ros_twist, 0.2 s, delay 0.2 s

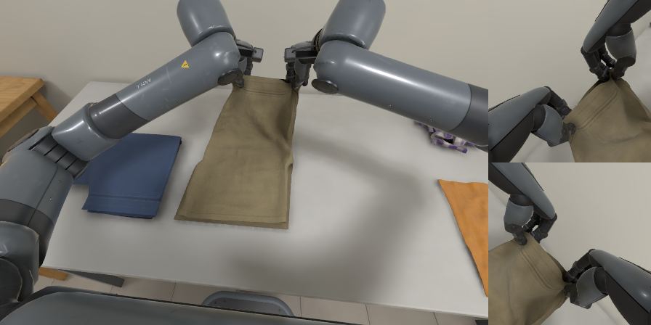R 619 -72 1001, 14 3 -99, 96 24 14, 0, tips 17 44 121, 25 59 125, 6 57 124, -13 52 121. L 621 63 998, 13 -2 -99, -96 23 -14, 0, tips 16 -43 121, 24 -56 125, 6 -57 124, -13 -50 121. Base. Head 6 53. Camera 124 7 1310, 60 6 -80, 10 -100 0

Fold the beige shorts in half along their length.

right_twist: {linear: {x: 0.003, y: 0.000, z: -0.001}, angular: {x: 0.00, y: 0.00, z: 0.00}}
right_gripper: {position: 0.000}
right_thumb: {thumb_x: 0.000, thumb_y: 0.000, thumb_z: 0.000}
right_index: {index_x: 0.000, index_y: 0.000, index_z: 0.000}
right_middle: {middle_x: 0.000, middle_y: 0.000, middle_z: 0.000}
right_ring: {ring_x: 0.000, ring_y: 0.000, ring_z: 0.000}
left_twist: {linear: {x: 0.003, y: 0.000, z: -0.001}, angular: {x: 0.00, y: 0.00, z: 0.00}}
left_gripper: {position: 0.000}
left_thumb: {thumb_x: 0.000, thumb_y: 0.000, thumb_z: 0.000}
left_index: {index_x: 0.000, index_y: 0.000, index_z: 0.000}
left_middle: {middle_x: 0.000, middle_y: 0.000, middle_z: 0.000}
left_ring: {ring_x: 0.000, ring_y: 0.000, ring_z: 0.000}
cmd_vel: {linear: {x: -0.178, y: 0.000}, angular: {z: 0.00}}
head: {pan: 0.00, tilt: 0.00}
